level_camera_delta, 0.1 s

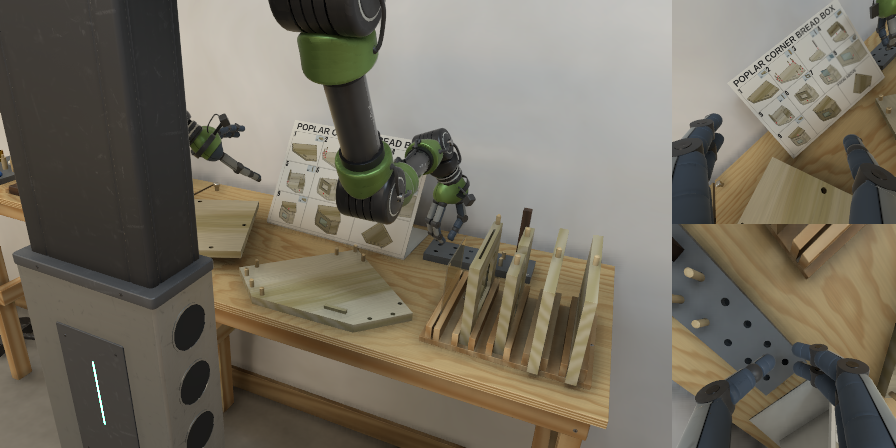R 282 592 1234, -3 100 -8, -88 -6 -47, 18, tips 0 -18 146, 12 17 147, -12 17 146. L -210 422 1319, 67 40 63, 39 54 -75, 126, tips 0 75 145, 12 -74 147, -12 -74 147. Base. Camera 654, 1 42 91, 100 -2 0

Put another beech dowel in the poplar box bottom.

R577502511504518497501t500500500i500499500m500500500 L500500500 B500500500
